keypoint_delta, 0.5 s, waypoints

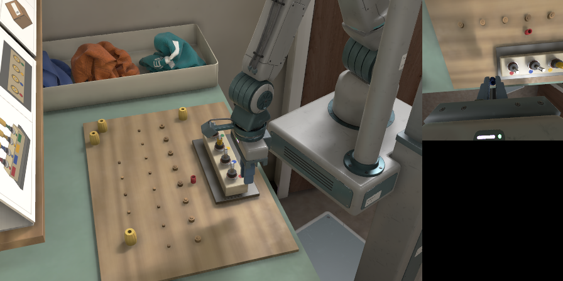R 80 763 815, 1 100 0, -26 0 97, 12. Base. Camera 867, 0 63 78, 100 0 0

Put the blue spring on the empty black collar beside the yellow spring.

R460461588500500506502500496 B500500500
